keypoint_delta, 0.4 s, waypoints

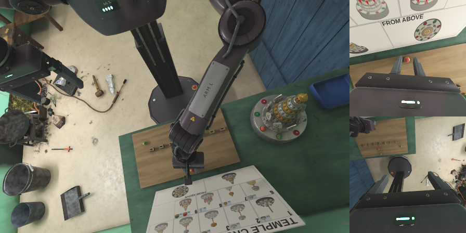R -360 322 196, 0 100 0, -97 0 -24, 110. L -74 725 15, -1 94 -33, -100 0 2, 30. Base. Camera 778, -18 93 32, 98 19 0

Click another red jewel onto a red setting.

R501500501500500499500499499 L504526503501499498501499498 B500500500
